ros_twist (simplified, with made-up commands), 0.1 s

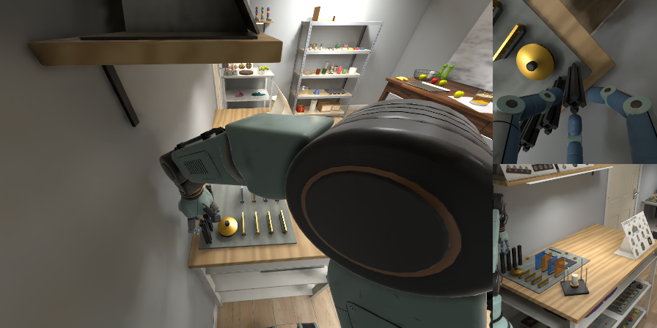R 348 326 161, 0 1 -100, -25 97 1, 34, tips 0 -24 147, 22 13 147, -22 13 147. Base. Head -5 41. Camera 57 203 657, 75 -6 -66, -8 -100 0

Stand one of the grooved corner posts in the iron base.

twist: {linear: {x: -0.006, y: 0.003, z: -0.120}, angular: {x: 0.00, y: 0.00, z: 0.00}}
gripper: {position: 0.025}
thumb: {thumb_x: 0.000, thumb_y: 0.035, thumb_z: 0.000}
index: {index_x: -0.023, index_y: -0.018, index_z: 0.006}
middle: {middle_x: 0.030, middle_y: -0.018, middle_z: 0.001}
cmd_vel: {linear: {x: 0.000, y: 0.000}, angular: {z: 0.00}}
head: {pan: 0.00, tilt: 0.00}
